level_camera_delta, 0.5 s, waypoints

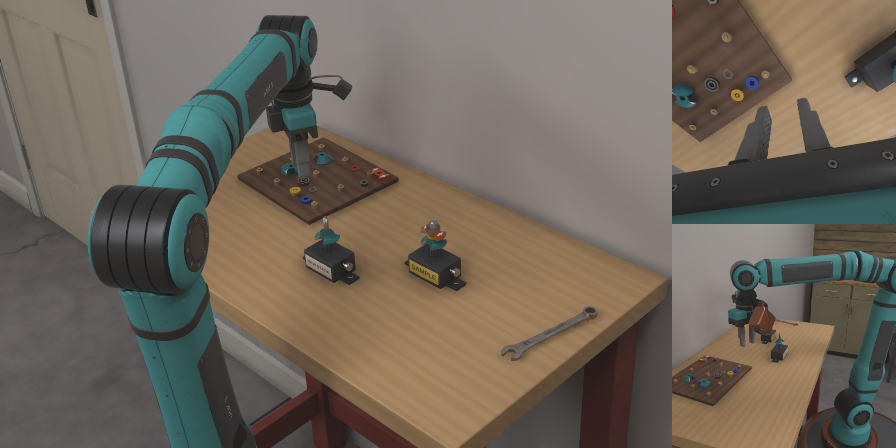R -129 841 1506, 0 100 0, 28 0 -96, 30. Camera 957, -4 54 84, 100 8 0

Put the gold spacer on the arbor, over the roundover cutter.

R478566574501504501500
